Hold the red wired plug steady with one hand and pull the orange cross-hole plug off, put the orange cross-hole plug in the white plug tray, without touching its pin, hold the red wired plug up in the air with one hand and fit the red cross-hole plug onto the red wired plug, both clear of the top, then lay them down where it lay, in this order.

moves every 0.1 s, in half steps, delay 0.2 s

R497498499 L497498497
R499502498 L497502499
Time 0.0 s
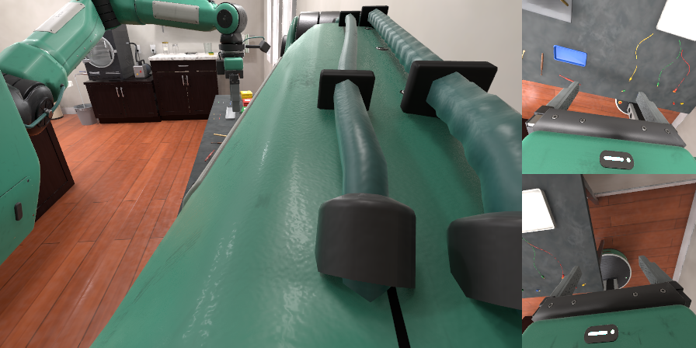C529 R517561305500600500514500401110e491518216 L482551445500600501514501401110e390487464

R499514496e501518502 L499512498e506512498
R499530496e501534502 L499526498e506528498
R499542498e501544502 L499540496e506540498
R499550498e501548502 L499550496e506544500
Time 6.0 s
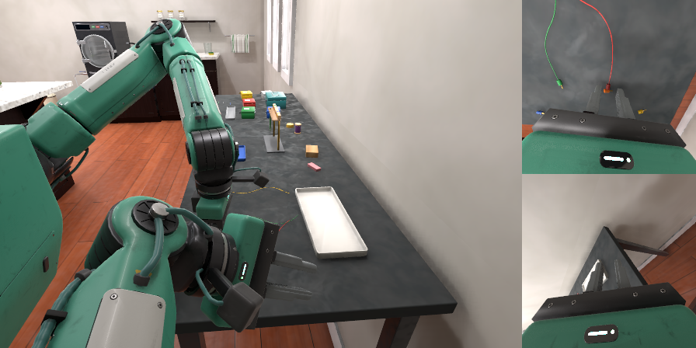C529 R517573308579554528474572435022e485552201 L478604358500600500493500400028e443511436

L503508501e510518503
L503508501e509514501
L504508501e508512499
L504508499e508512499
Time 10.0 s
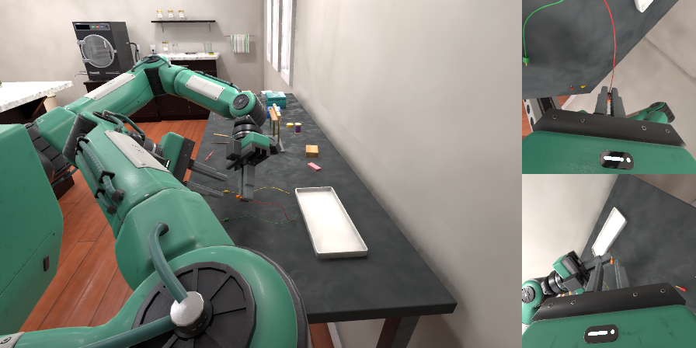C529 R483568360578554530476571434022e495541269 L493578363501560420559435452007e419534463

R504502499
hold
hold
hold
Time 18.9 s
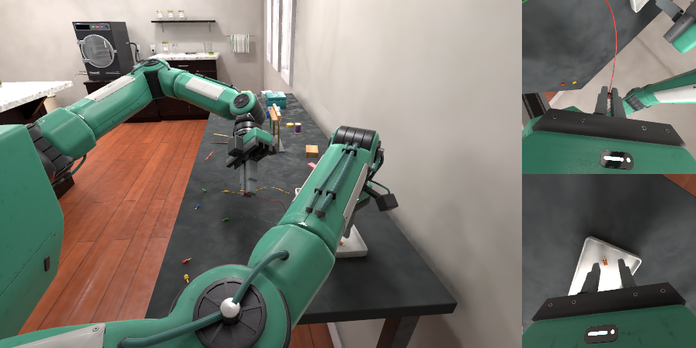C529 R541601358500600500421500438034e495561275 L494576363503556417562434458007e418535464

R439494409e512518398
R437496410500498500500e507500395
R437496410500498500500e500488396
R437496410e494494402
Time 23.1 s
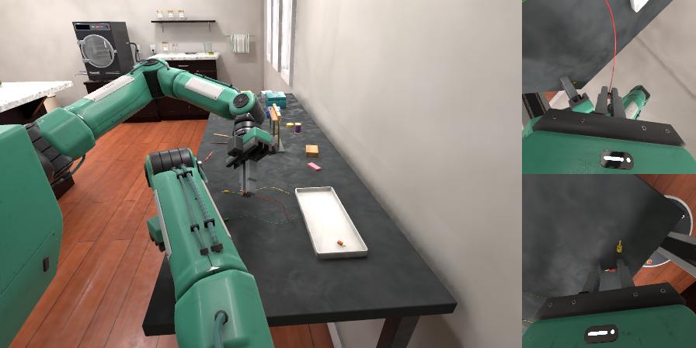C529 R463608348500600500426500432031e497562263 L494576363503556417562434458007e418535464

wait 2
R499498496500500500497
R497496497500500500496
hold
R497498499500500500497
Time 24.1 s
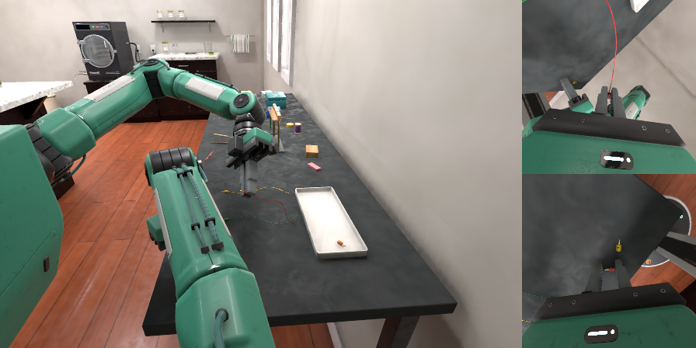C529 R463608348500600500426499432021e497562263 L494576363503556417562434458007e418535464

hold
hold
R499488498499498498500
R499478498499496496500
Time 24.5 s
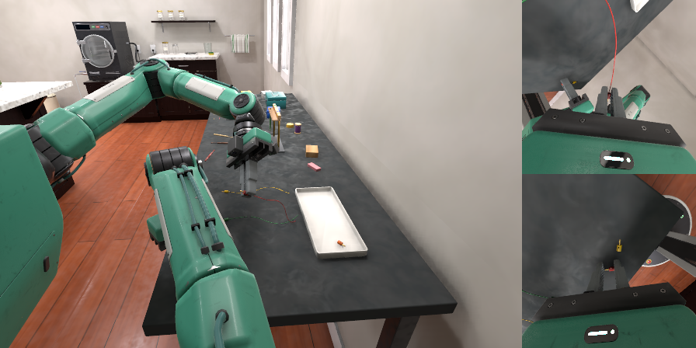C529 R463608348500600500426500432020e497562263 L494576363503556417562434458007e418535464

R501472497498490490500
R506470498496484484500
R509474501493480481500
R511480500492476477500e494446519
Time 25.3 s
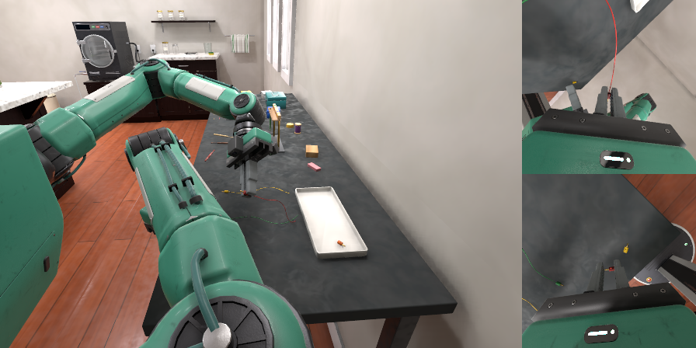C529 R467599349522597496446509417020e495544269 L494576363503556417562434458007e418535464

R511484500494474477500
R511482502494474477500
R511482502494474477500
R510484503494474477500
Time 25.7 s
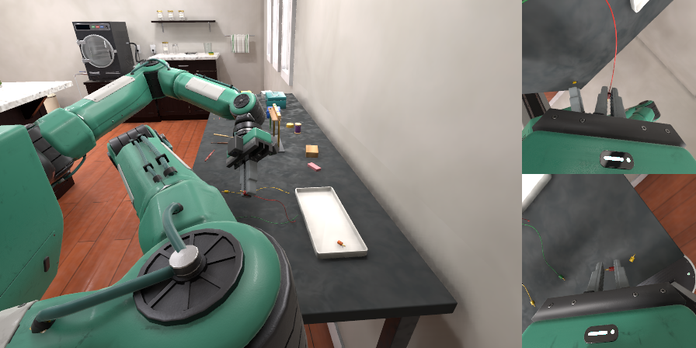C529 R470596349540591496466512407020e493536272 L494576363503556417562434458007e418535464

R510482503493474475500
R510482503491474476500
R510482503492474477500
R510482503494474477500
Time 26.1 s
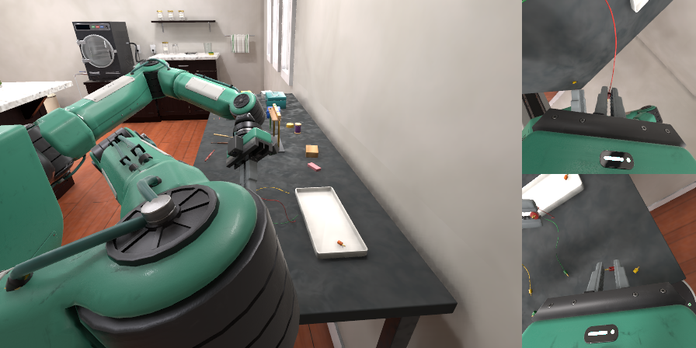C529 R472592350557582501487510401020e491530274 L494576363503556417562434458007e418535464

R510482503494474477500
R510480505493474475500
R508482505493474475500e487466500
R508482504494474477500
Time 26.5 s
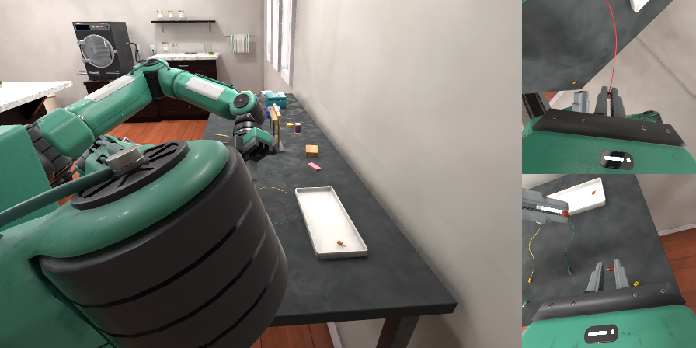C529 R475589352570571510509505400020e488524274 L494576363503556417562434458007e418535464

R506480504492474477500
R506480504492474477500
R507482506494474477500
R507482506494474477500
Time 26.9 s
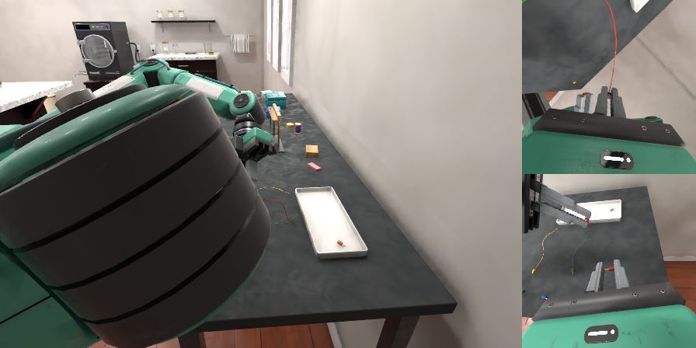C529 R477585353578558521529495404020e486517274 L494576363503556417562434458007e418535464

R508480504493474475500
R506480504494474477500e486472490
R506482504494476477500e489474487
R504482505494474477500e499492481
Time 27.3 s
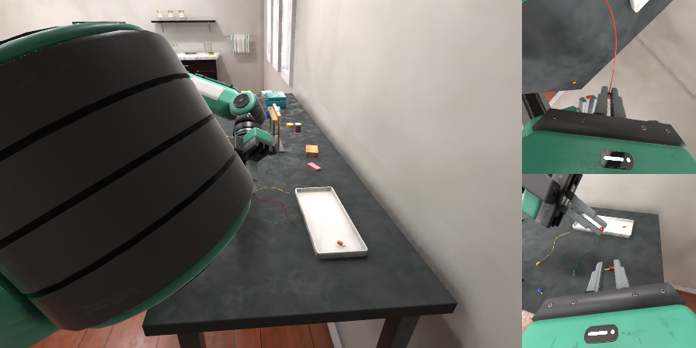C529 R479581355582545534545483413020e483511272 L494576363503556417562434458007e418535464

R505480507494474477500e503496478
R504482505492474477500e497486480
R502482506491474476500e493480481
R502480506493474475500e491480480
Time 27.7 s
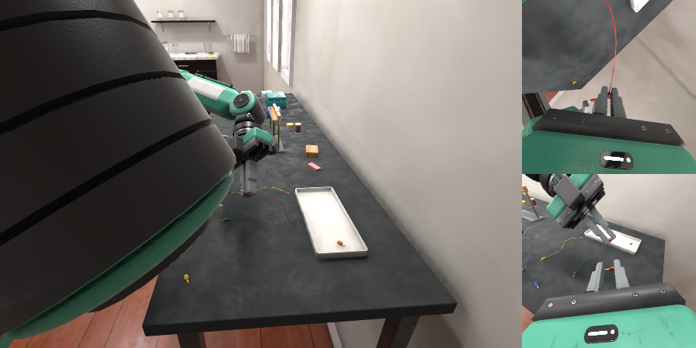C529 R480577357581533548557470424020e482508268 L494576363503556417562434458007e418535464

R502482506494474477500e491482476
R504482505494474477500e493482475
R504482505494474477500e495484474
R502482506494474477500e494484472
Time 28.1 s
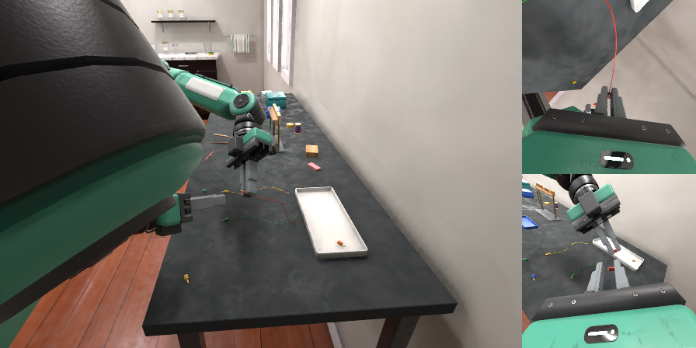C529 R481573358575522562564454439020e480504263 L494576363503556417562434458007e418535464

R499482504494474477500
R499484504491472476500
R501484504492474477500
R502486506494476479500e496492472
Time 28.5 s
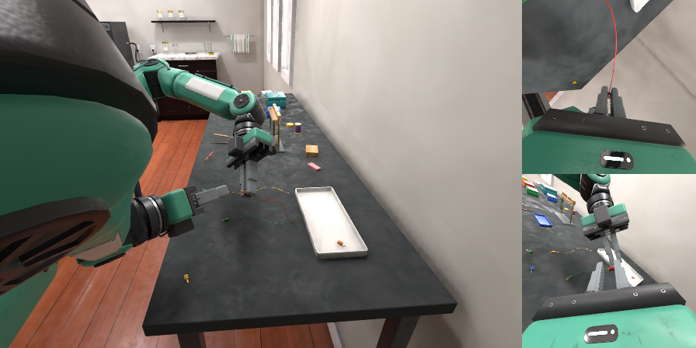C529 R482570360564513576565439455020e479500257 L494576363503556417562434458007e418535464

R507492506496480482500e499498481
R511498507495486487500
R513504506
R510506503499498498500
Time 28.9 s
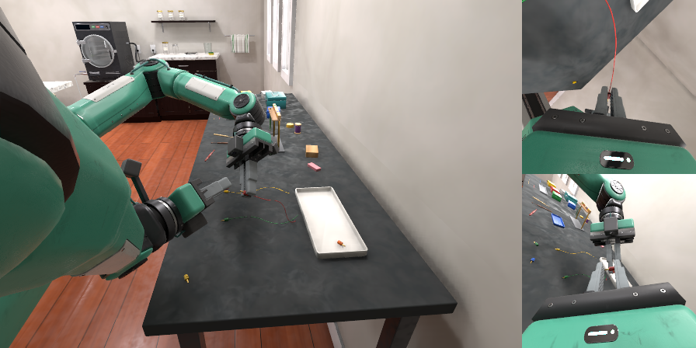C529 R483568362552508585562428469020e478499253 L494576363503556417562434458007e418535464

R504502501
R501498497
hold
hold
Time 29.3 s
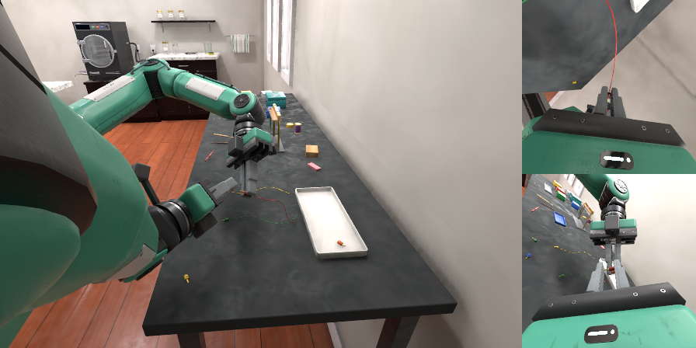C529 R485569363551508586561426471020e479501252 L494576363503556417562434458007e418535464

R501500497502500499490
R504502499502500499490
R508506497500500500490
R508506497
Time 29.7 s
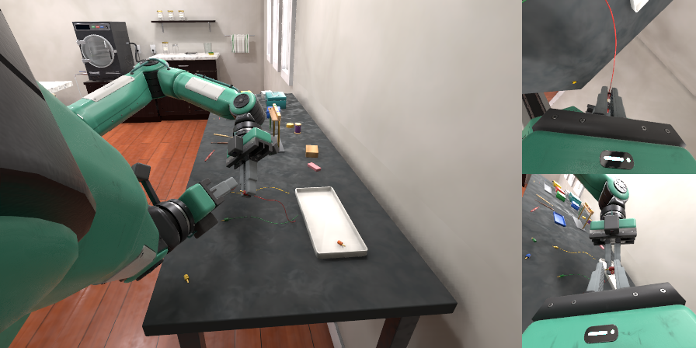C529 R486569363551507586561426470019e480502252 L494576363503556417562434458007e418535464

R504502499
R502500499
hold
hold
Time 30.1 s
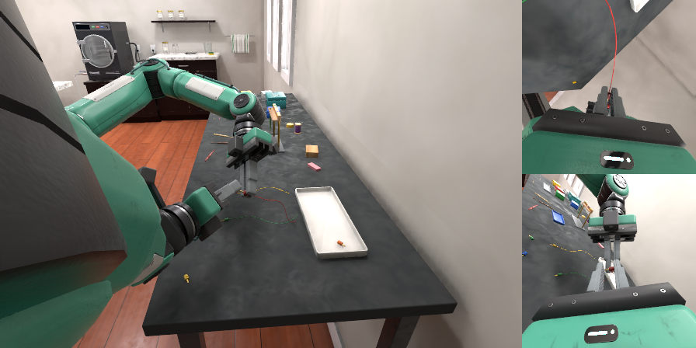C529 R487571363551507586561426470019e481503252 L494576363503556417562434458007e418535464

hold
R499500498
R500500500
R501502502
R503502501e501502504
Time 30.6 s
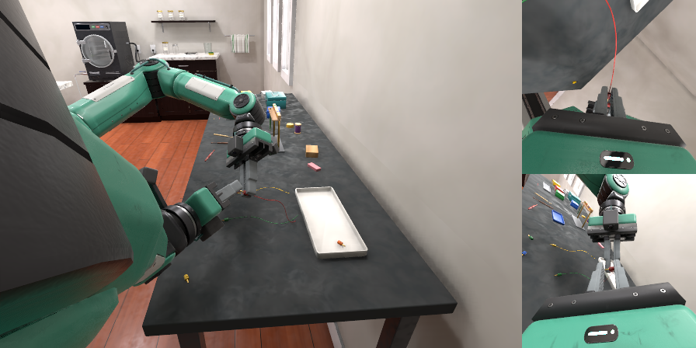C529 R488571363551507586561426470019e481503252 L494576363503556417562434458007e418535464

R506502500e501502502
R506502500
R509504501
R511506502
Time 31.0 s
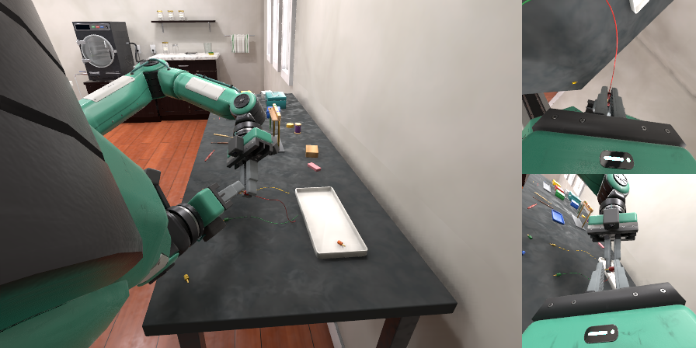C529 R489572364550507586561426470019e481503252 L495576363504556417562434458007e418535464

R512508504
R497498497500500500500 L497498497500500500500
hold
R497496499
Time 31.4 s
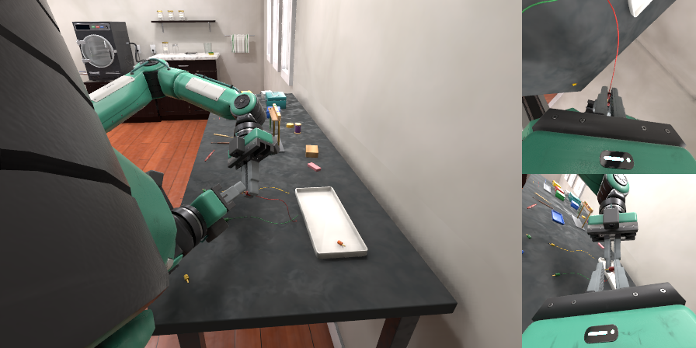C529 R489572364550507586561426470019e482505252 L495576363504557418562434458007e418535464

hold
L499498498
hold
R499498496500502500500
R497496497
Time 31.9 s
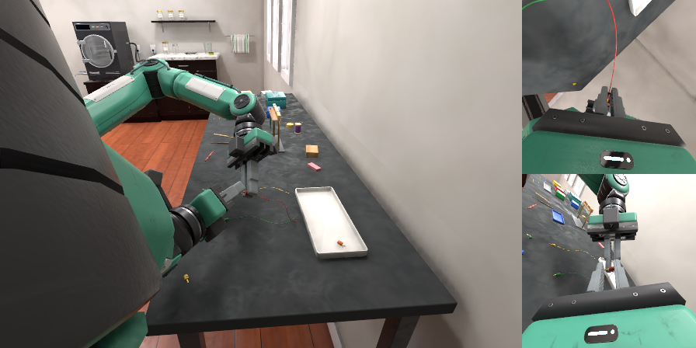C529 R489572364550507586561426471019e482505252 L495576363504556417562434458007e418535464

R493492498
R495494498
R499498498
hold
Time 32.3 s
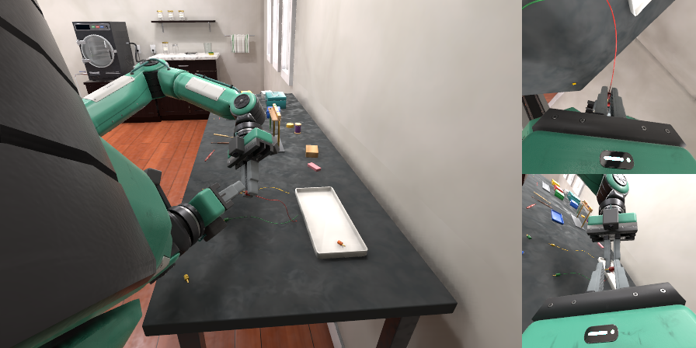C529 R489571364551507586561426470019e481504252 L495576363504556417562434458007e418535464

hold
hold
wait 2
R501500497
R502502499
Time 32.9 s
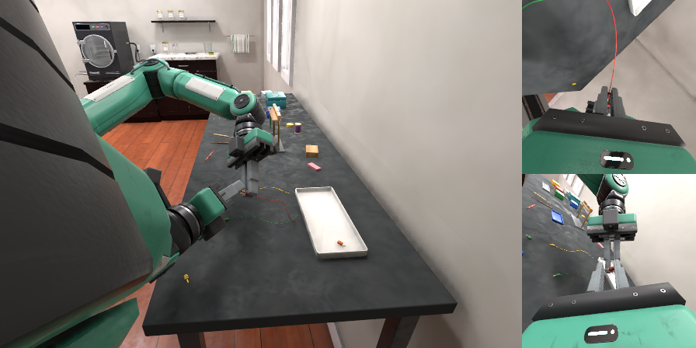C529 R489571364551507586561426470019e481504252 L495576363504556417562434458007e418535464

R504502501
R505502502
R507504502
R510506503
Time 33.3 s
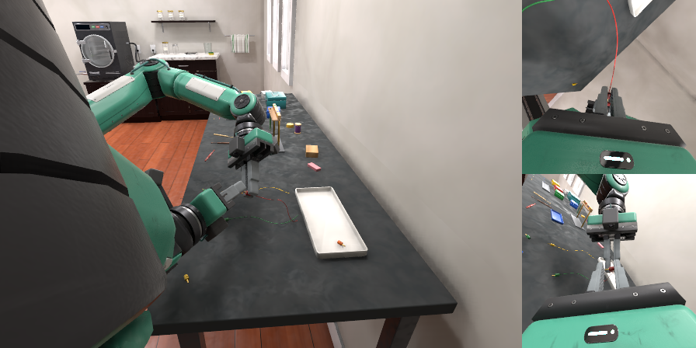C529 R490572364551507586561426470019e482505252 L496576364505557418562434458007e418535464

R512506504e503504508
R497498497500500500500e500502500 L497498497500500500500
R496496495e501502496
Re502502499
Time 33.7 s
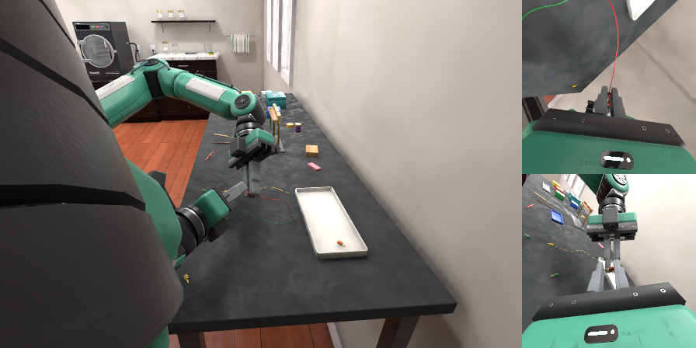C529 R490572364550506586561426470019e482505252 L496577364505557418562434458007e418535464

L499498498
hold
hold
R497498499499502503500
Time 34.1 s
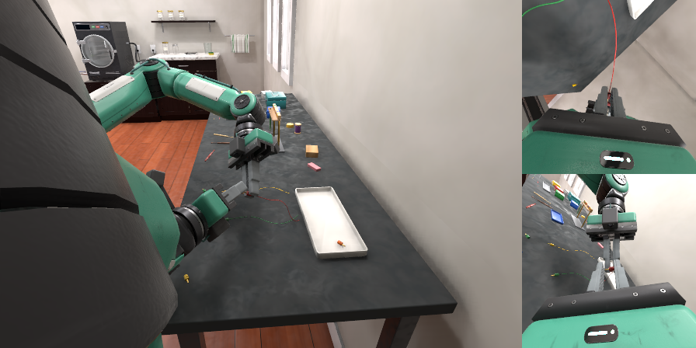C529 R490572364550507586561426470019e482505252 L496577364505557418562434458007e418535464

hold
R497498499500500500500
hold
R502500499
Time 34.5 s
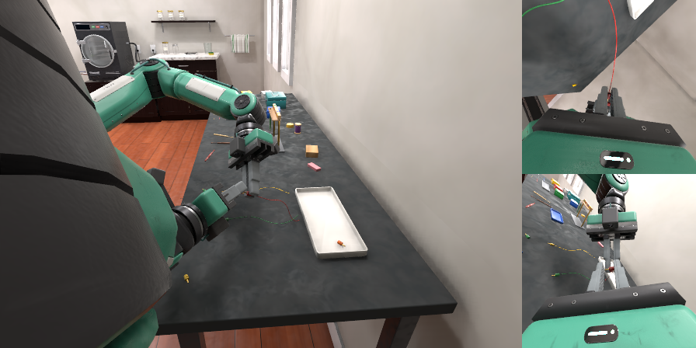C529 R490572364551508586561427470019e482505252 L496577364505557418562434458007e418535464

hold
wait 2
R499500498
R502500499
R502500499
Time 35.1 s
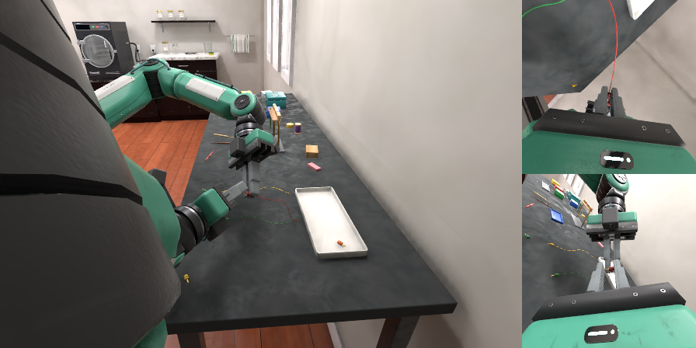C529 R490573365551507586561427470019e482505252 L496577364505557418562434458007e418535464

R502500499
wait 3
R502502499
R504502501
R507504502
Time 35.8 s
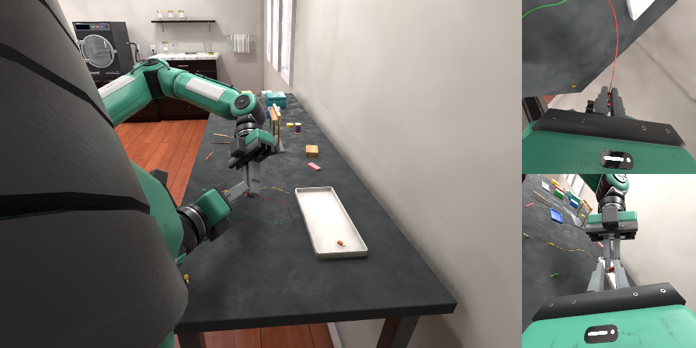C529 R491573365551507586561427470019e483506252 L496577364506557418562434458007e418535464

R510504503
R510506503
R507504502
R504504501
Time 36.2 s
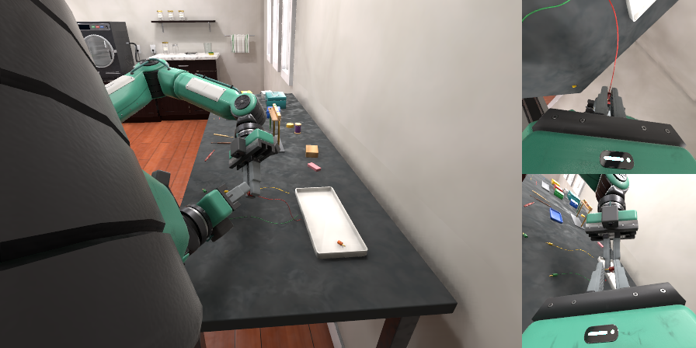C529 R492574365551507586561427470019e483507252 L496577364506557418562434458007e418535464

R504502501
R502500499
R499498496
R497496497
